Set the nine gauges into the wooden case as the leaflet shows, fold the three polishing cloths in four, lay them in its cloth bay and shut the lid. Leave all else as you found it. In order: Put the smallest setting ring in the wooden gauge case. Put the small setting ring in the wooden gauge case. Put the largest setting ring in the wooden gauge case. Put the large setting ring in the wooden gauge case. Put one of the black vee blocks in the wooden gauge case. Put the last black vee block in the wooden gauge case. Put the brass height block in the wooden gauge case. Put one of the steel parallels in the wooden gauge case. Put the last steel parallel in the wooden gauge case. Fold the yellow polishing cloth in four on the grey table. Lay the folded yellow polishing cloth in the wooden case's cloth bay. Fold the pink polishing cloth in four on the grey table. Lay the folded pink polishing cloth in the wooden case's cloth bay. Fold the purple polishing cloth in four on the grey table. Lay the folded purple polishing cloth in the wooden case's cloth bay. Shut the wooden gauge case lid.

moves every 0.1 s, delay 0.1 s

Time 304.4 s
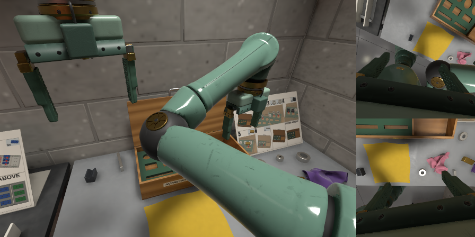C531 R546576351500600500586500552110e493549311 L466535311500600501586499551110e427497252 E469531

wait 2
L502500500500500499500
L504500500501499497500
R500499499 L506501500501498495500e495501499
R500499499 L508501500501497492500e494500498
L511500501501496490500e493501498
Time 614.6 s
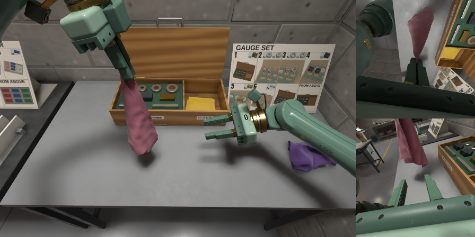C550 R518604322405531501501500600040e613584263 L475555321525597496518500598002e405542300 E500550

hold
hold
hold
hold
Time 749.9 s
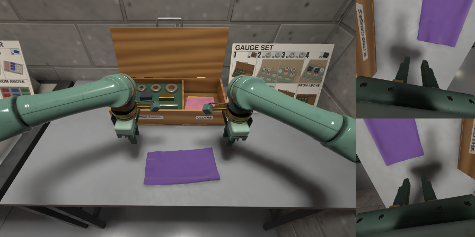C550 R539626324499600500499500600044e600578284 L464627331501600500491500400043e402566293 E500550

R487504482502516503500 L514503503499514497500
R486505481501516503500 L514504503498514497500
R487505482501515503500 L514505503498514497500
R486505482501515503500 L514505503499515497500
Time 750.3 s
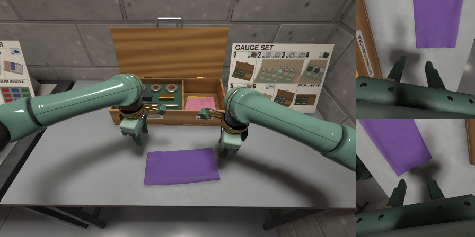C550 R533628317495600503522498598044e600580282 L469628333505600497471498404044e407569295 E500550

R486504482501516503500 L514504503499514497500
R486504482501516503500 L514504503499514497500
R486504482502516503500 L514504503499514497500
R487504483502515503500 L513504503499514497500
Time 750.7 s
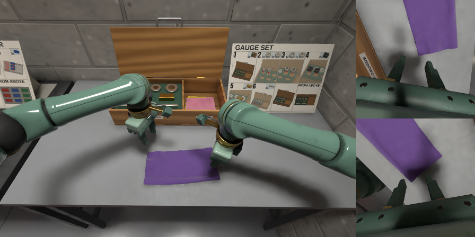C550 R527630310492599507544497590044e599583280 L475631334508599493451498413044e412571296 E500550

R487504483502515503500 L513504502499514497500
R487505482501515503500 L513504503499514497500
R487505482501515503500 L514504503499514497500
R487504483501515503500 L514504503499514497500
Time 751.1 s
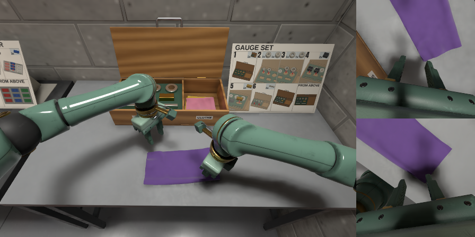C550 R522632302490599511563498578044e597586279 L481633335510599489434499425044e418573297 E500550

R487504483502515503500e490513494 L513504502499514497500
R486505485502516503500 L513505502499514497500
R486506488501516503500 L513505500499514497500
R487507494501515501500 L513506498499514499500
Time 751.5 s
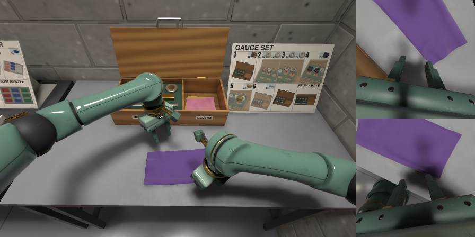C550 R516634296488598516579500561044e593591277 L487635336512598485420500440044e425575298 E500550

R487508499501515500500 L513508495500515500500
R487508504500515500500 L513509493500515500500
R487509506500515500500 L513509492500515500500
R487509508500515500500 L513508491501515500500
